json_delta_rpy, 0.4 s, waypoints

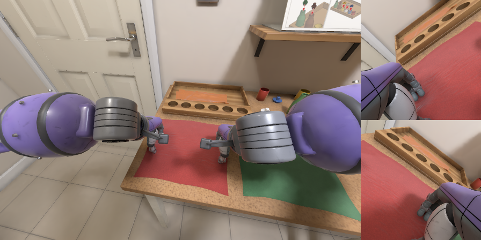R 462 -82 15, 0 0 -100, 100 -2 0, 43, tips 15 17 125, 21 76 125, 4 75 125, -13 75 122. L 467 128 15, 1 0 -100, -100 2 -1, 41, tips 15 -19 124, 21 -76 125, 4 -75 125, -13 -75 122. Base. Head 8 42. Camera 214 12 360, 74 10 -67, 14 -99 0

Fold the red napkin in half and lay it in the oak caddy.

{"right": {"position": {"x": 0.1, "y": 0.1, "z": -0.2}, "grip": 0.27, "thumb": {"thumb_x": 1.1, "thumb_y": 15.7, "thumb_z": -3.2}, "index": {"index_x": 0.0, "index_y": -8.4, "index_z": -1.5}, "middle": {"middle_x": 0.0, "middle_y": -4.4, "middle_z": -1.0}, "ring": {"ring_x": 0.0, "ring_y": -5.0, "ring_z": 0.0}}, "left": {"position": {"x": 0.1, "y": 0.0, "z": -0.2}, "grip": 0.30, "thumb": {"thumb_x": 1.2, "thumb_y": -11.8, "thumb_z": -2.0}, "index": {"index_x": 0.0, "index_y": 5.9, "index_z": -0.5}, "middle": {"middle_x": 0.0, "middle_y": 3.0, "middle_z": -0.5}, "ring": {"ring_x": 0.0, "ring_y": 5.0, "ring_z": 0.0}}, "base": {"forward": 0.1, "left": 0.0, "turn_left": 0.0}}
